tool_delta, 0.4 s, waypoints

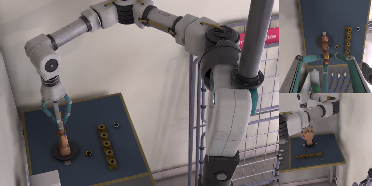R -284 1162 1094, 4 100 -1, 96 -4 -27, 10, tips 0 -10 198, 10 5 199, -12 6 199. Base. Camera 1357, 0 68 73, 100 0 0

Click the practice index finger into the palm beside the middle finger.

R499500497500500500499t500499500i501501500m499500500 B500500500
